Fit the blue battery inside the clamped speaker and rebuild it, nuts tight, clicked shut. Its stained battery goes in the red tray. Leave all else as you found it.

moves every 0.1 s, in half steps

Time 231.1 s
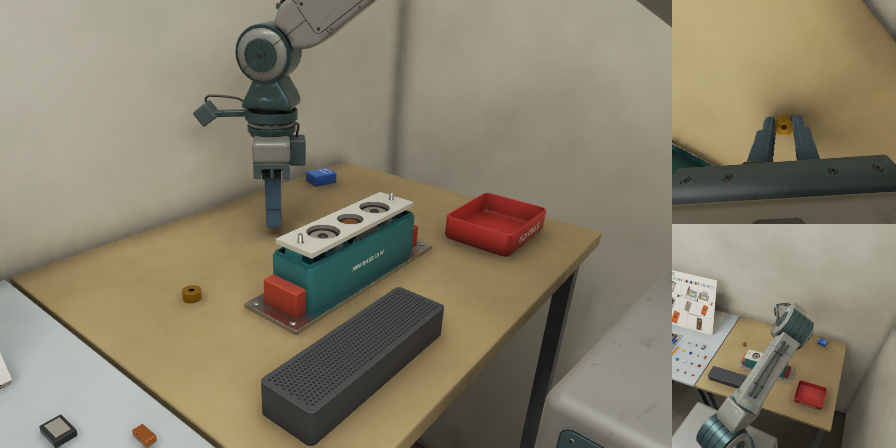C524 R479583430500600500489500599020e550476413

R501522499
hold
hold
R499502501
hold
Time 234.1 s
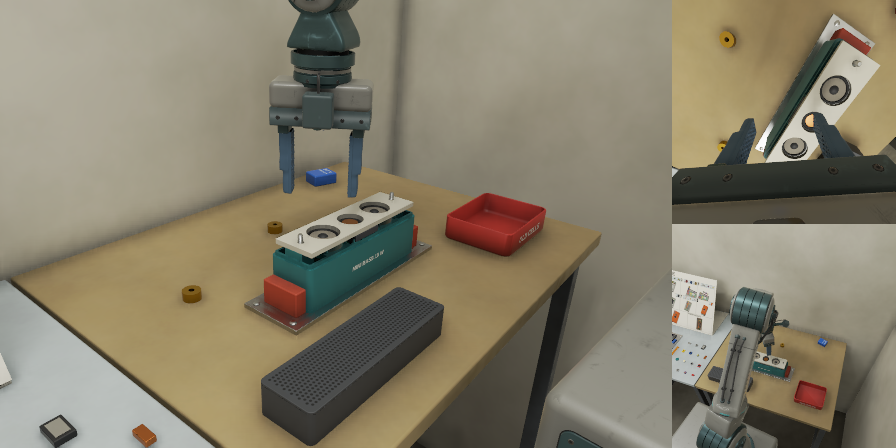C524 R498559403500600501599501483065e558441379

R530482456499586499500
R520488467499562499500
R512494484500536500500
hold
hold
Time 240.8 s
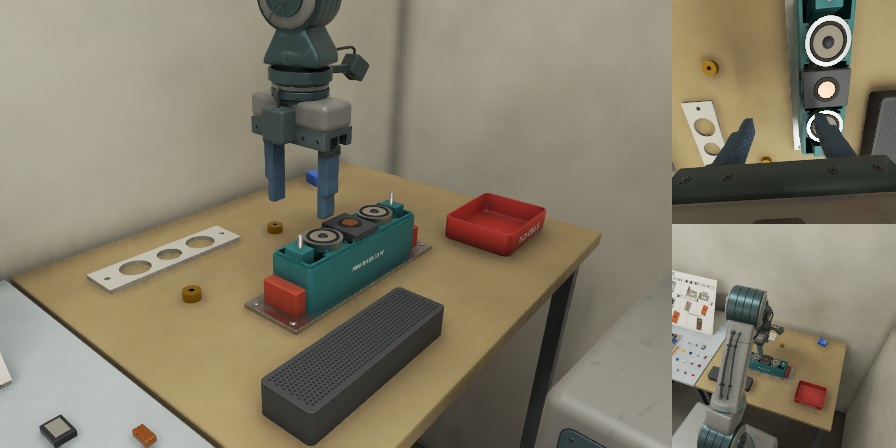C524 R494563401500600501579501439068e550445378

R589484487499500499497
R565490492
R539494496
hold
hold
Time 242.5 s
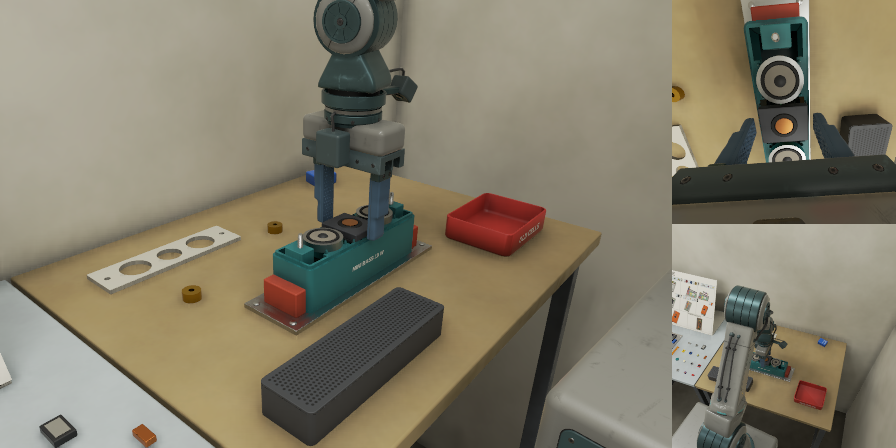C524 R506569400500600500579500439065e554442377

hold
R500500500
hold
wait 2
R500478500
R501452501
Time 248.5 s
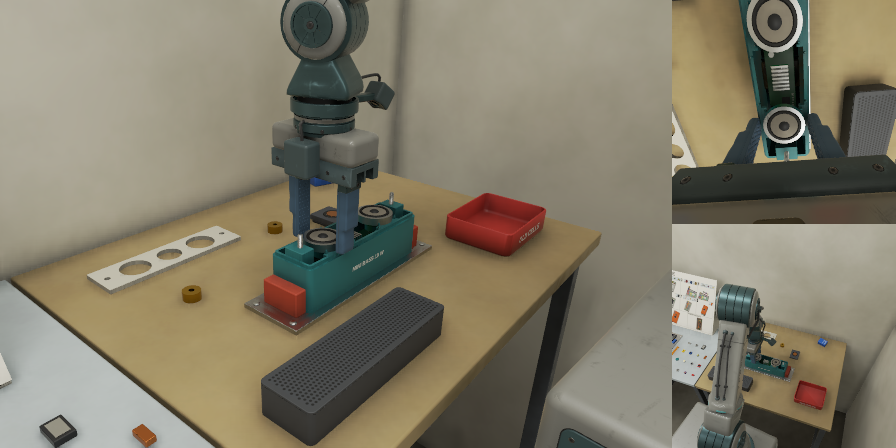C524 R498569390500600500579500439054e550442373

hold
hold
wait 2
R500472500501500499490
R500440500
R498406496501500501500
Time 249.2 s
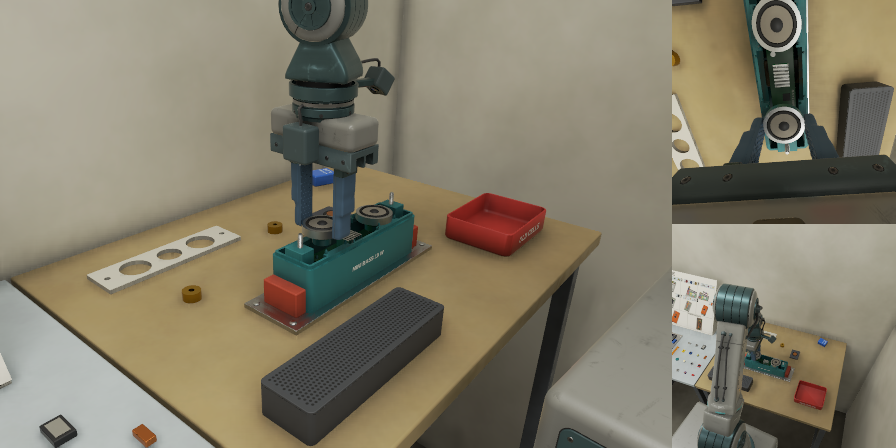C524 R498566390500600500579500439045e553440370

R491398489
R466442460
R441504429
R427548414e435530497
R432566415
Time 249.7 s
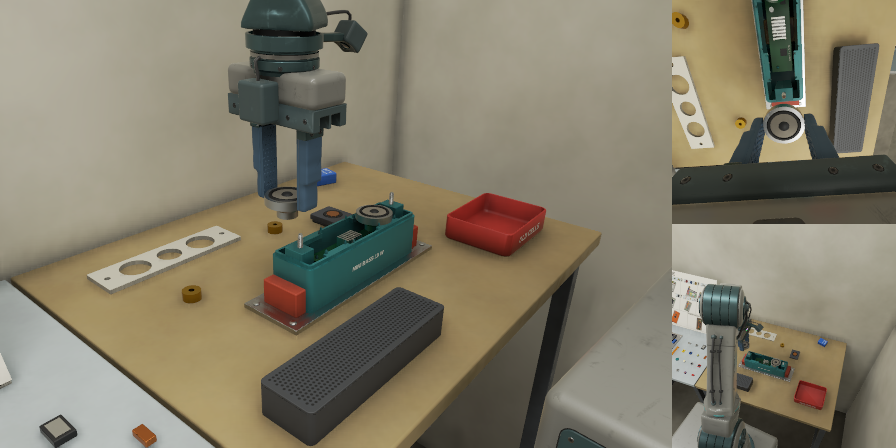C524 R488555377500600501579500439045e552438364

R442582427
R454596441
R473594467
R491578489
R500554500
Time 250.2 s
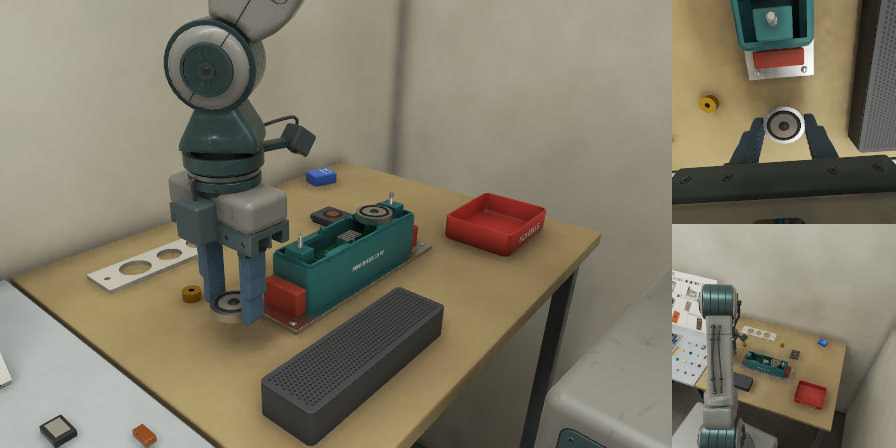C524 R478577364500600500579500438045e533451362

R501534499
R500516500
R501506501
hold
hold
R500500500
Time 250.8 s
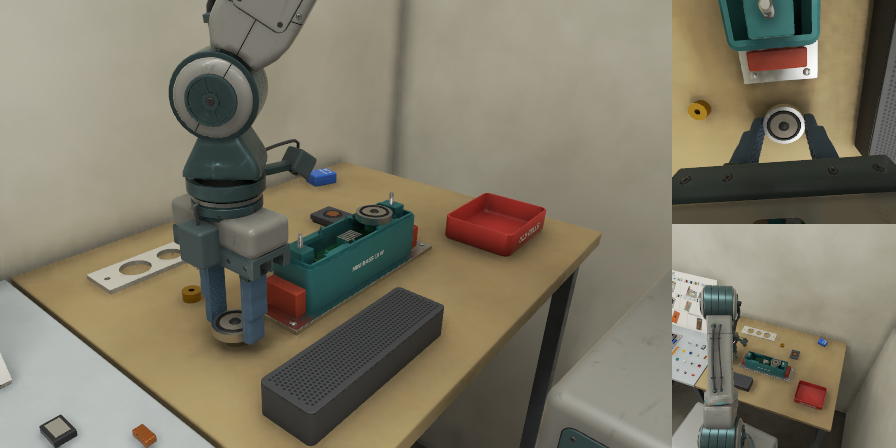C524 R478581364500600500579500439045e530453362

hold
hold
hold
R500500500500500500514
hold
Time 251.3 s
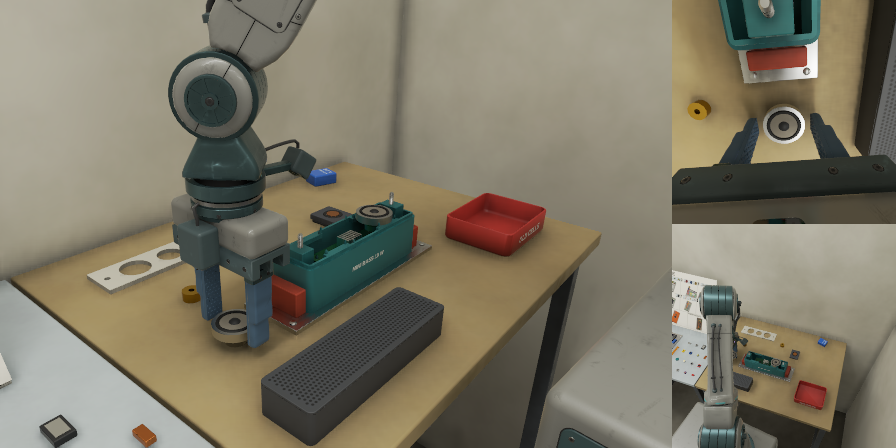C524 R478581364500600500579500439059e530453362

hold
hold
R500490503
R500466503
R510442512
R533428538
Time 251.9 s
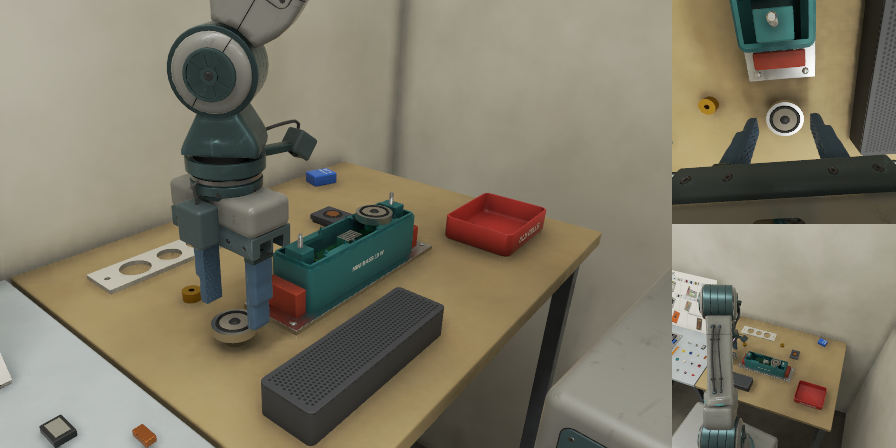C524 R479575365500600501579501439059e535449362

R553432566
R571456588
R581478597
R583488602
R583488602e555486540
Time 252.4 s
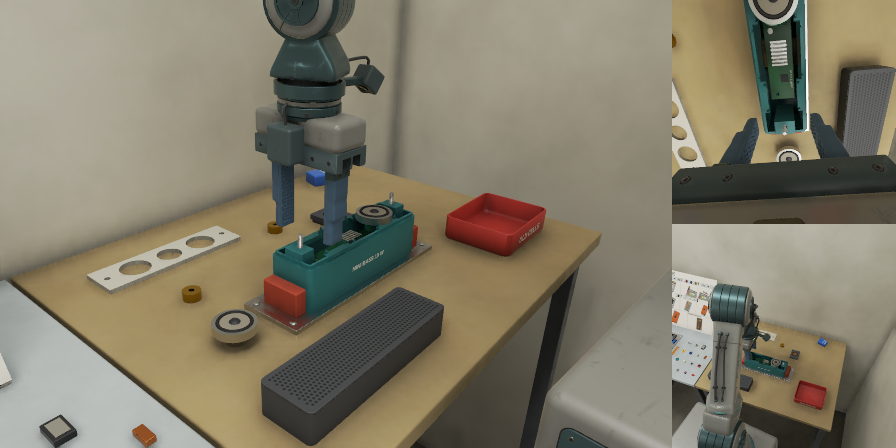C524 R497564388499600500579501439059e552440370

R580488599
R573488589
R555490567
R536494544
R516498521
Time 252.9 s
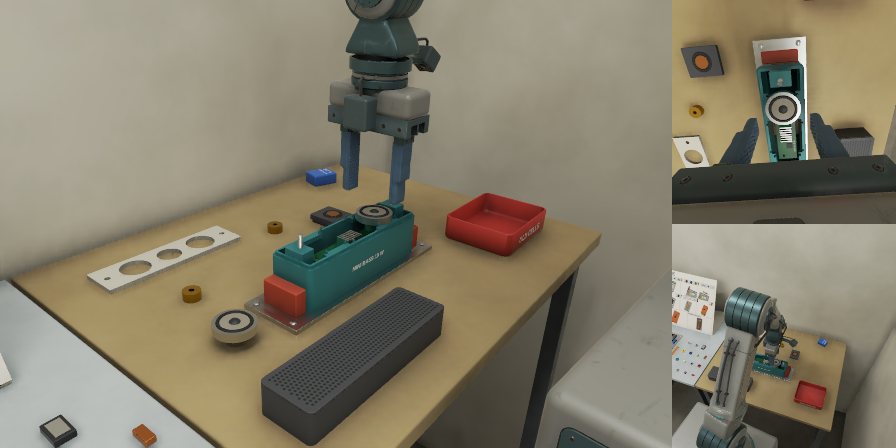C524 R513561409499600500579501439059e563438377

hold
hold
hold
hold
R500520500
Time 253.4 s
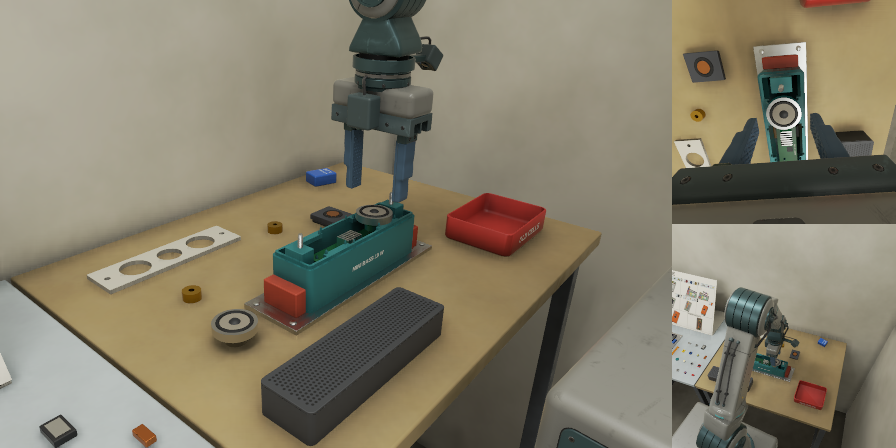C524 R513562409499600501579501439059e563438377

R499538499
R499540499499502499500
R499530499
R500516500
hold
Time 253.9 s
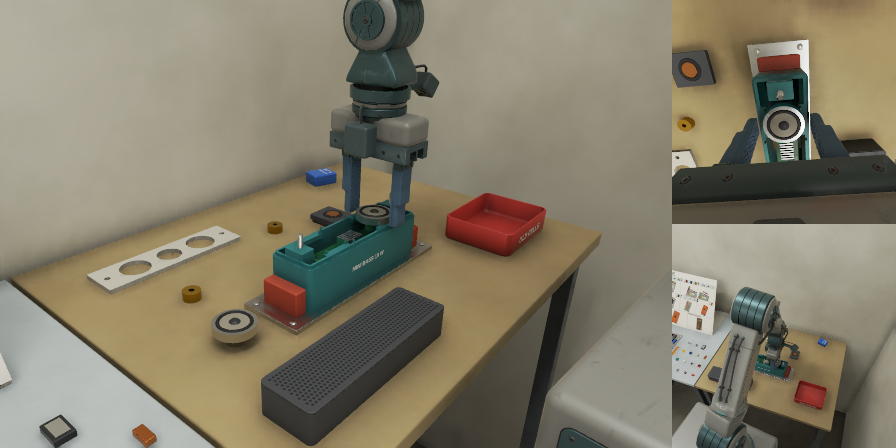C524 R513569409500600500578500438059e558441381

hold
R500498500500500500478
hold
hold
hold
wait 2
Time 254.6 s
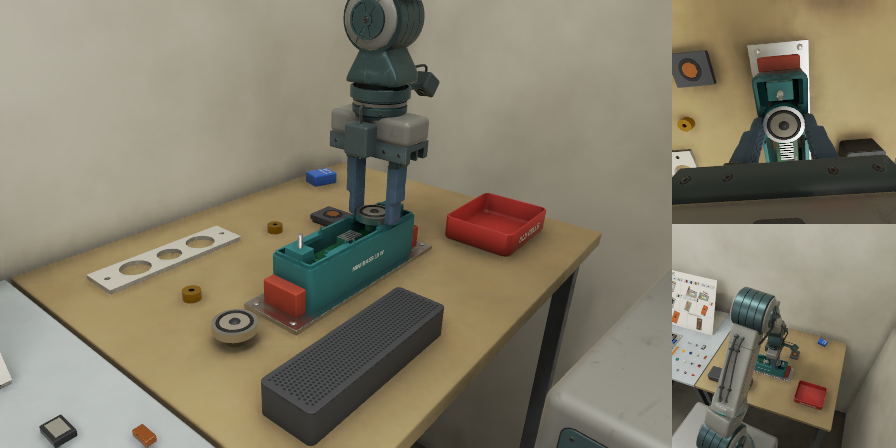C524 R513569409500600500578500438045e558441381

R500470500
R501438501
R503406506
R508396518
R522440556
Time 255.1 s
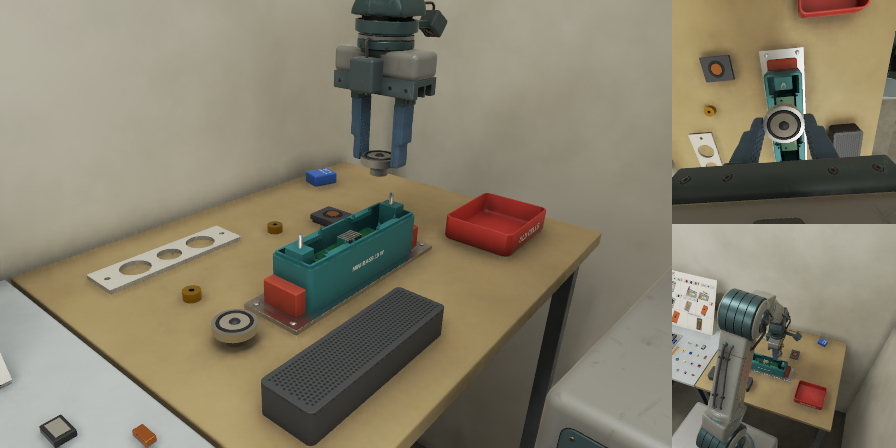C524 R514550412500600500579500438045e567435373

R537502592e514514546
R544546612500500500500
R545562607
R537580586
R526598566
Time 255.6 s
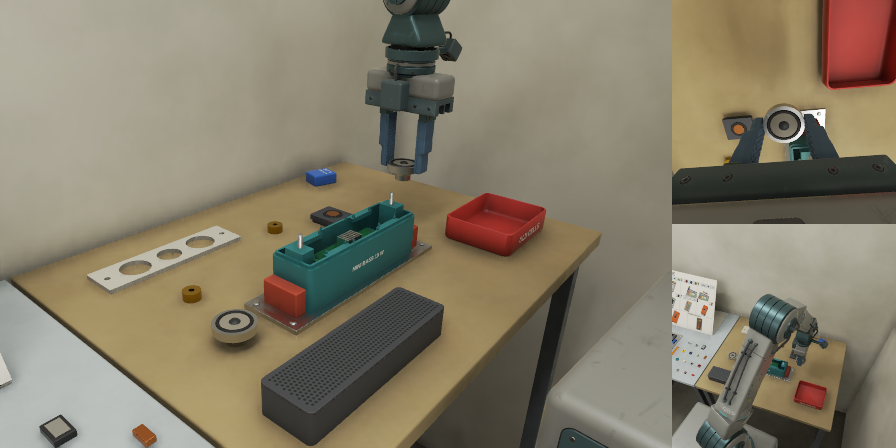C524 R524562436500600500578500438045e567443390

R514598538
R505586513
R500562500
R500538497
R500516497
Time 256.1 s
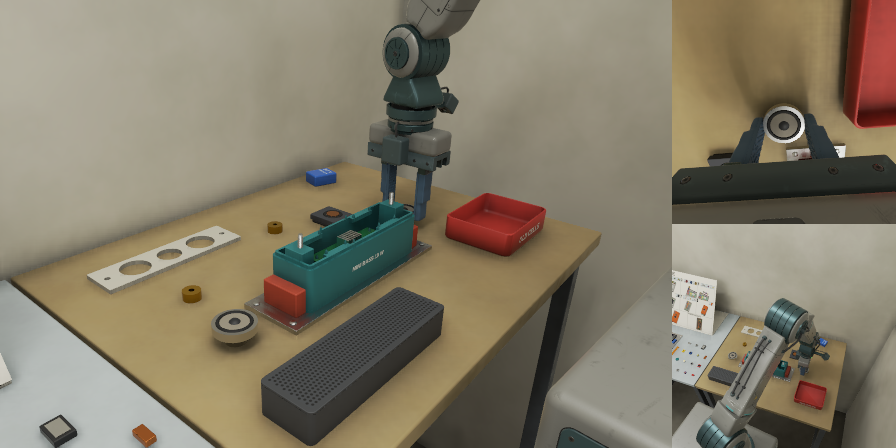C524 R526581441500600500578500438045e561453401

hold
hold
R500500500
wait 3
R500500500500500500514
hold
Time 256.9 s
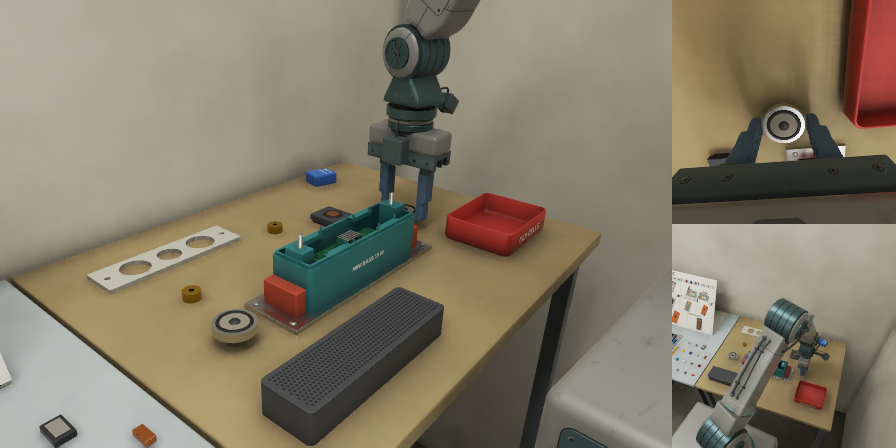C524 R526581441500600500578500438050e561454401

hold
hold
R500492500
R499468499
R497438497
R495410490
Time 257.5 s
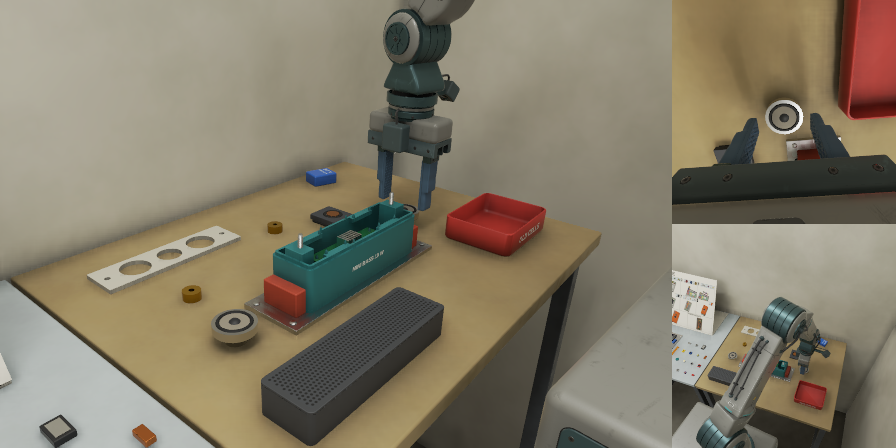C524 R525575441500600500579500438059e563450398

R489406476500484500495
R477434454500448500500
R466468433499416499495
R457492417499402499500
R453502410500398500494e502490486
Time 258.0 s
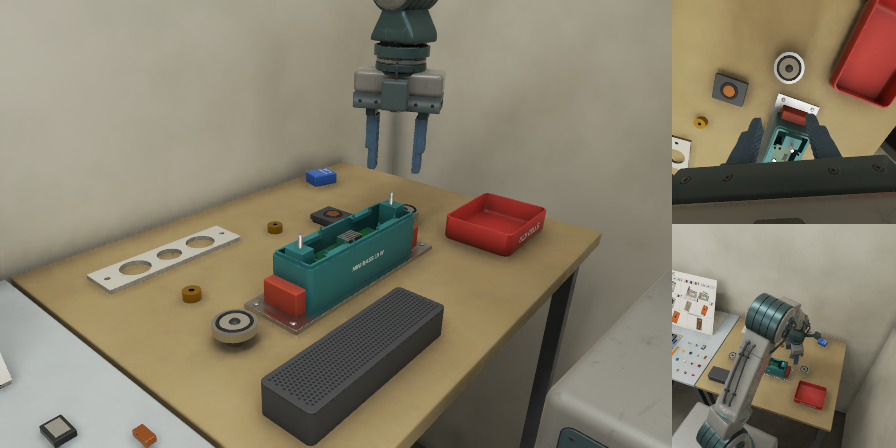C524 R520560430500600500597500477049e568441387

R453504407500398500500
R454504408499400499495
R454506411500402500500
R460508422499416501500
R474516446499442501500
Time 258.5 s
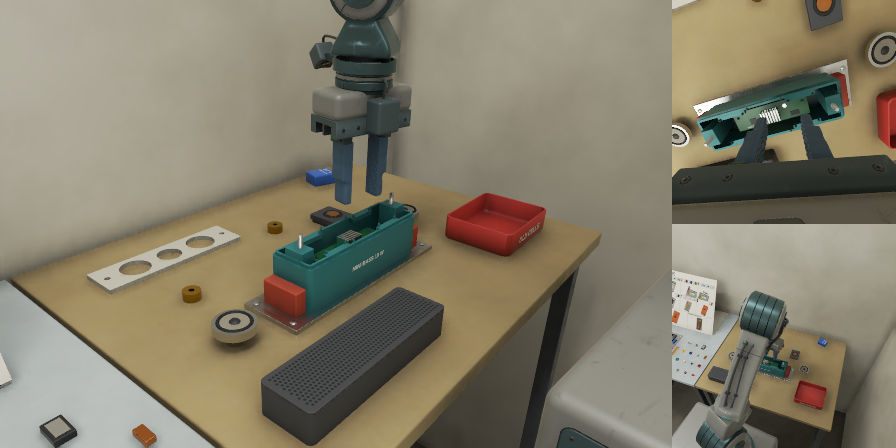C524 R507562403500600500572500569038e565440384

R486518471499468499500
R494512489
R499502499500498500500
hold
hold
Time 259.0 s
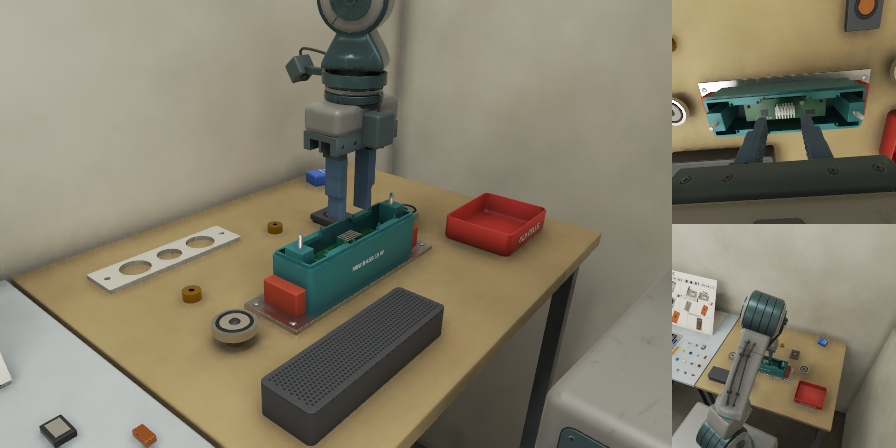C524 R506564400500600500561500579038e563441385

R501526501
R503548503
R501550501
R500534500
R501516499
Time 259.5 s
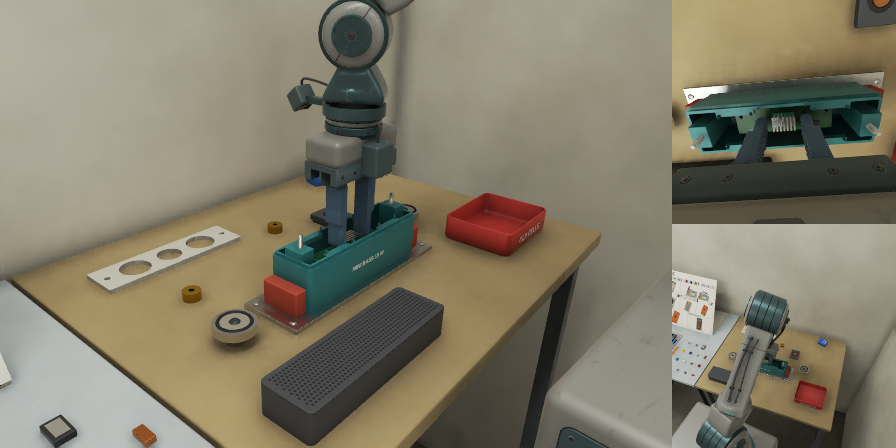C524 R506573400500600500562500579038e558445388

R500506500
hold
R500500500500500500479
hold
hold
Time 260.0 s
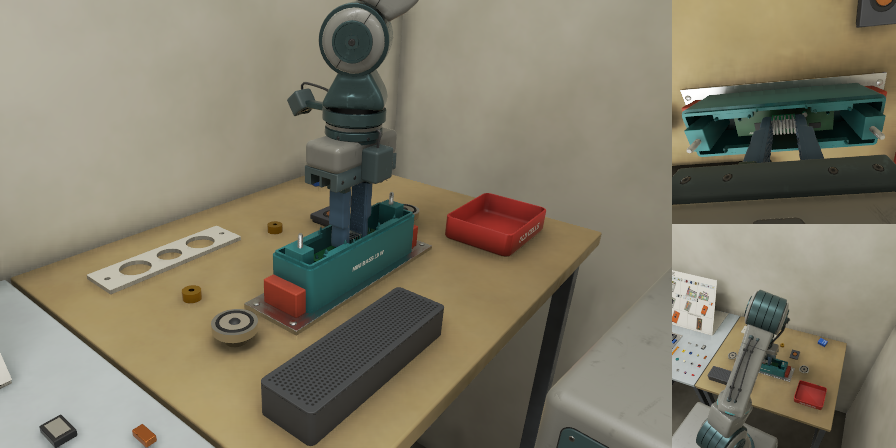C524 R506574400500600500562500579025e558446389

hold
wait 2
R500470500e523488496
R499438501
R497406506
R486400512
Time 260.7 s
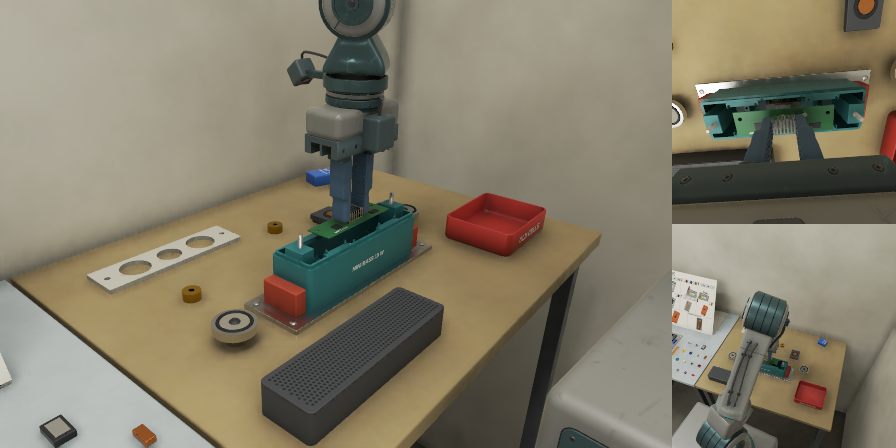C524 R506562400500600500562500579025e565441385

R459456533
R434532553
R430590558
R446606543
R471602522
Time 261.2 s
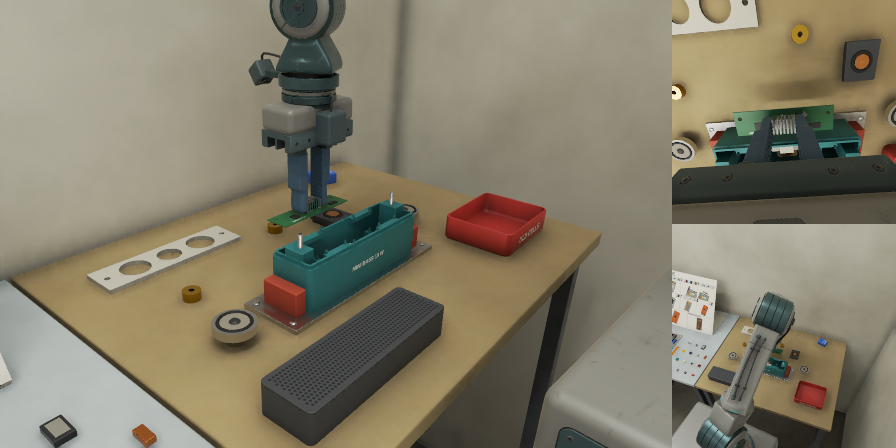C524 R492570411501600499562500579025e554452395

R489588509
R497562503
R500538500
R501518499
hold
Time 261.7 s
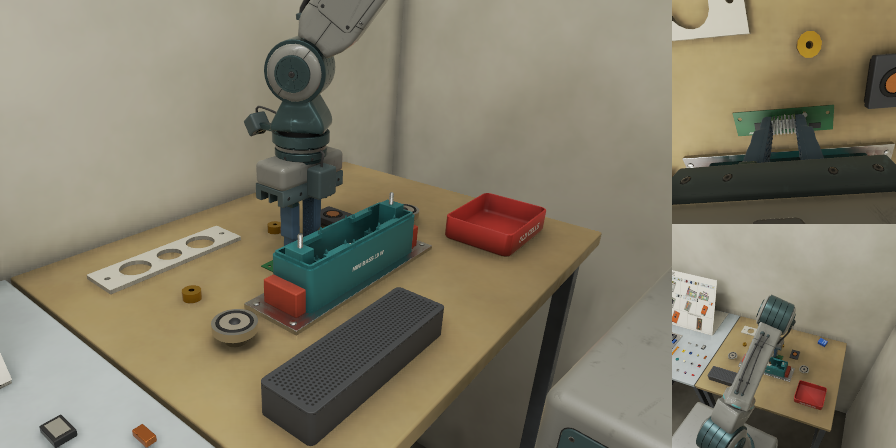C524 R490584412500600500562500579025e547460398

hold
R500500500
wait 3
R500500500500500500511
hold
hold
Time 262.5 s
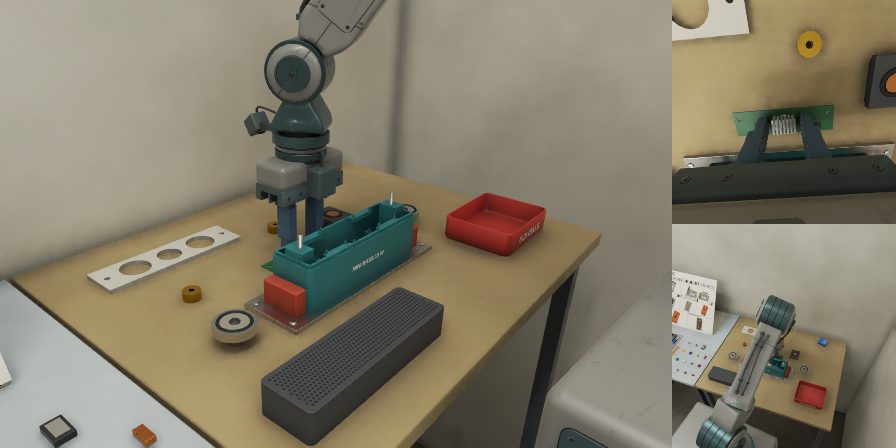C524 R490584412500600500562500579036e547460398

hold
R500492500
R500470500
R506442497
R515416490
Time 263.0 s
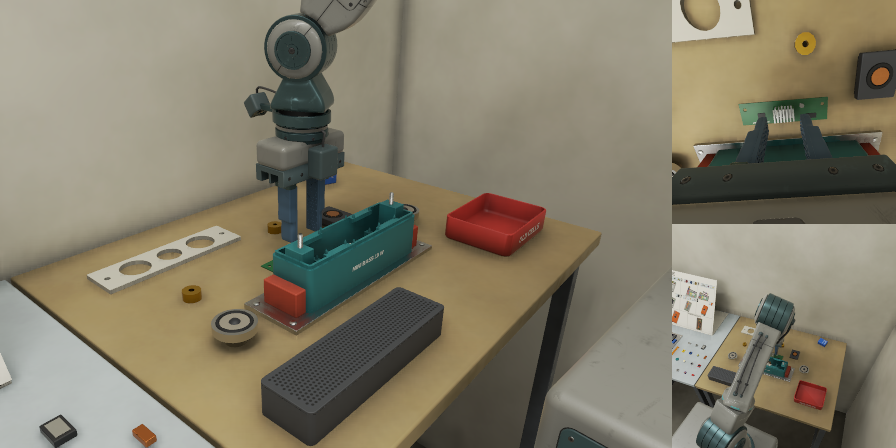C524 R491575412500600500562500579036e550456397

R530416476500500500497
R555448456
R569482444
R558500453
R537504469
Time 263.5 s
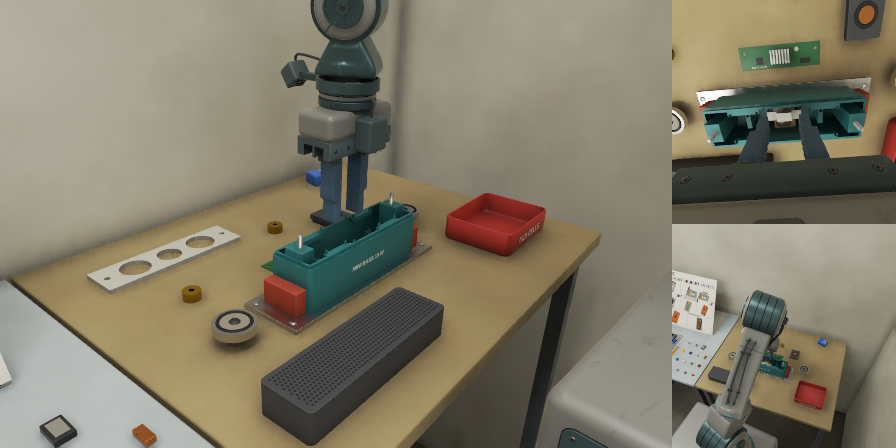C524 R505566401500600500562500579033e561443386

R518504487
hold
R500500500
hold
R500510500
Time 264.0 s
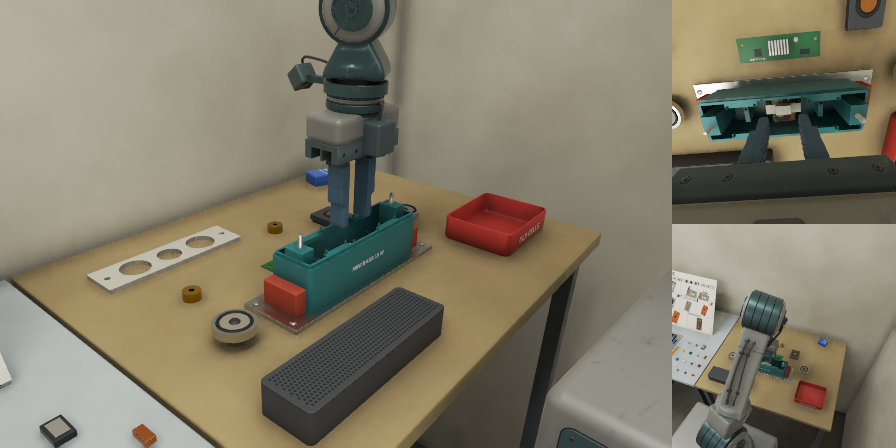C524 R506567400500600500562500579033e562442385

R500536500
R499552499
R499548499
R500532500
Re496510513
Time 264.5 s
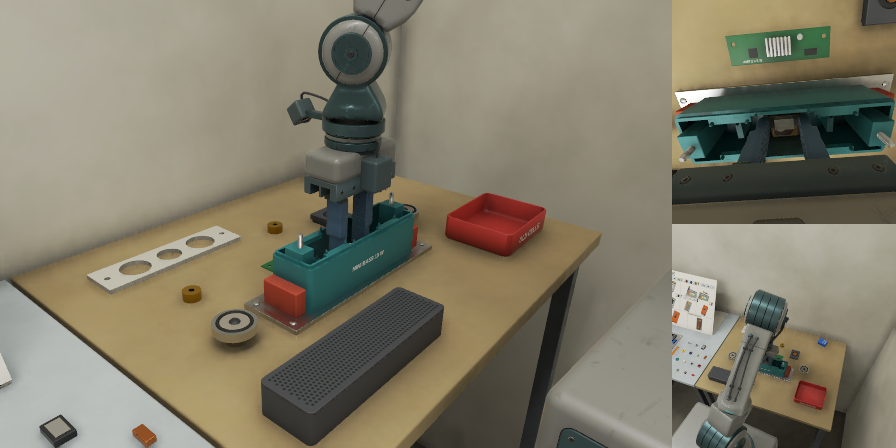C524 R506577400500600500562500579033e556447389

hold
R500500500
R501500499499500501478
R500500500
hold
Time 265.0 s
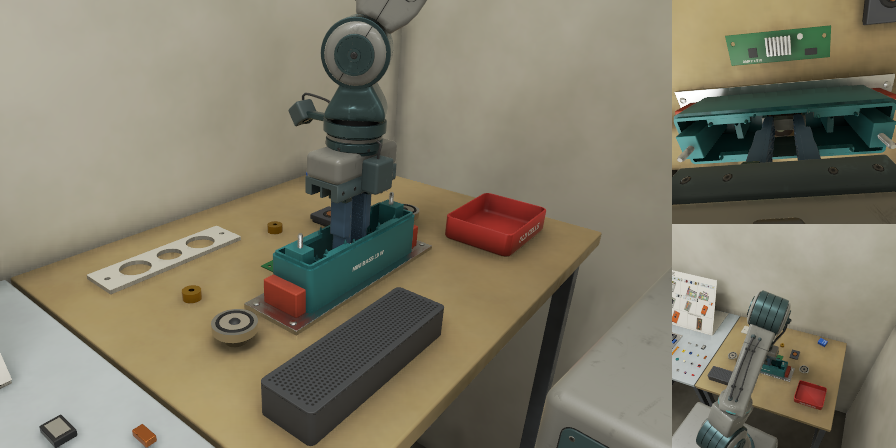C524 R506577400500600500562501579021e557447390

hold
hold
hold
R500480500
R500458500
R500424500
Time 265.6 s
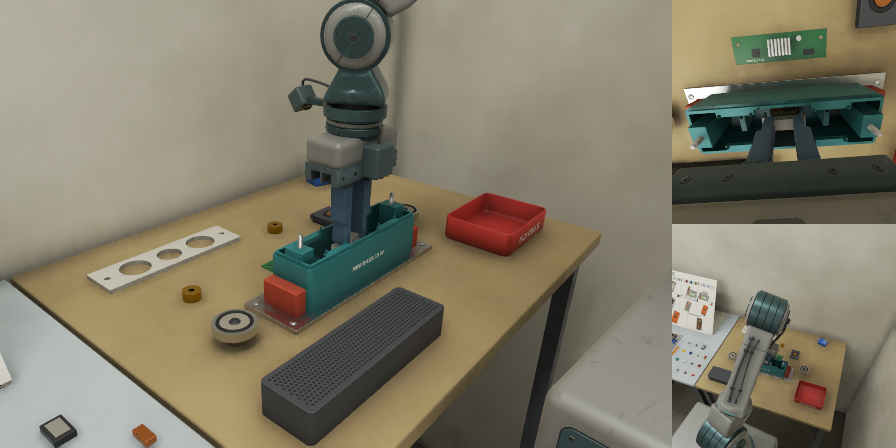C524 R506571400499600500562501579021e559445389

R503404500
R513390495
R529398486
R558460472
R582534462
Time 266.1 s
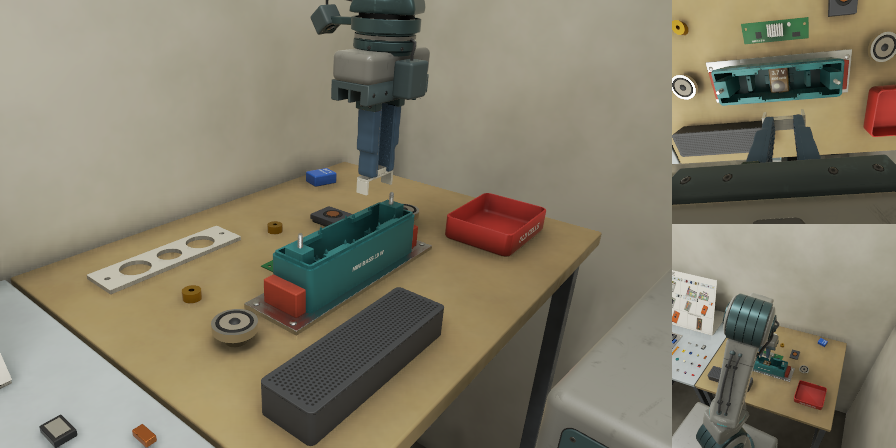C524 R515552396499600500562501579021e574433375

R575588466
R553610475
R525608485
R510592493
R503564497
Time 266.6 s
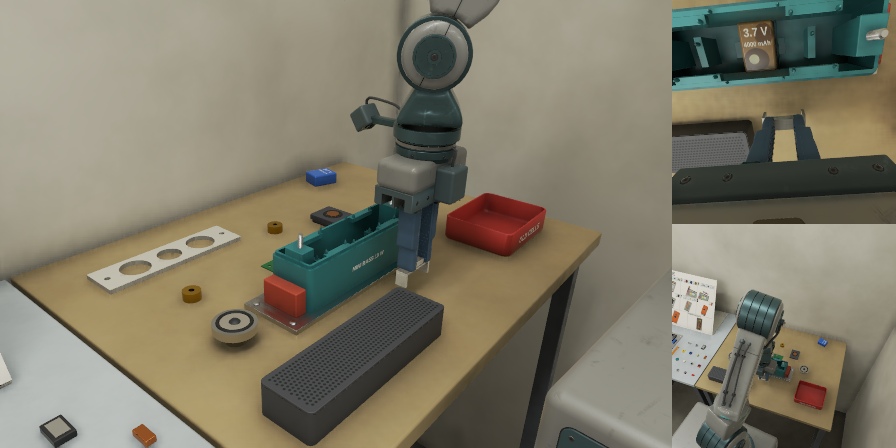C524 R525578391500600499562501579021e564440383

R500538500
R500516500
hold
R500504500
hold
R500500500
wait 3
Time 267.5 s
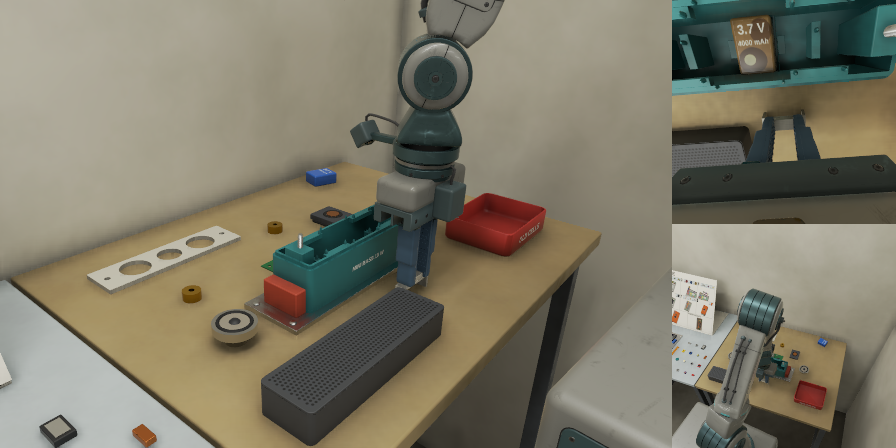C524 R525581391500600500562500579021e560442384

R500500500500500500511
hold
R500498500
R500484500
R499462501500500500503
